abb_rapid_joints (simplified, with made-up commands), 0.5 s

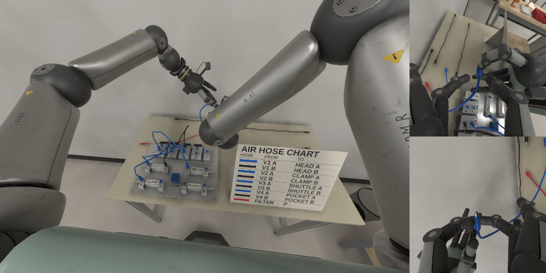R joints 125 -9 -135 116 -73 -54 56, 633 -13 1177, 96 7 -26, -27 24 -93, 5, tips 0 -13 128, 23 78 145, 0 9 130, -23 78 145. L joints 97 28 -87 67 -67 42 153, 635 21 1200, -12 -74 -67, -97 -7 25, 29, tips 0 24 145, 23 -103 129, 0 -22 147, -23 -101 130. Torso joints 830. Base. Head 6 49. Camera 134 9 1553, 65 7 -76, 10 -99 0
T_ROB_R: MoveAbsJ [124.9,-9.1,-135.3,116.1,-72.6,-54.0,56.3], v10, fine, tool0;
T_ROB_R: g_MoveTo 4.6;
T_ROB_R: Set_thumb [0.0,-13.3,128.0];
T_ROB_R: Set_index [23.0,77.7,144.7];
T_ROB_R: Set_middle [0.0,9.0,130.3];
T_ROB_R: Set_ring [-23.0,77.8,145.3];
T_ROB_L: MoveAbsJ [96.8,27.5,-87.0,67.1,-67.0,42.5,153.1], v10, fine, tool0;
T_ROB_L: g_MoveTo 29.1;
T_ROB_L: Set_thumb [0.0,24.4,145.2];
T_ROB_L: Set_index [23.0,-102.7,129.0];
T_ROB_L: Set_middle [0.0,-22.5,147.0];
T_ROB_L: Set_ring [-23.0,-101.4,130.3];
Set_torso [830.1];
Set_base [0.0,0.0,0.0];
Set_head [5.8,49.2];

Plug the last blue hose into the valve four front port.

T_ROB_R: MoveAbsJ [124.9,-9.1,-135.3,116.1,-72.6,-54.0,56.4], v10, fine, tool0;
T_ROB_R: g_MoveTo 0.0;
T_ROB_R: Set_thumb [0.0,0.8,118.4];
T_ROB_R: Set_middle [0.0,-14.2,112.5];
T_ROB_R: Set_ring [-23.0,77.5,145.4];
T_ROB_L: MoveAbsJ [94.8,26.9,-85.7,68.7,-65.6,39.9,154.7], v50, fine, tool0;
T_ROB_L: Set_thumb [0.0,24.0,145.2];
T_ROB_L: Set_index [23.0,-102.1,129.3];
T_ROB_L: Set_middle [0.0,-22.1,146.9];
T_ROB_L: Set_ring [-23.0,-102.6,129.3];
Set_base [-0.1,0.0,0.0];
Set_head [5.9,49.1];
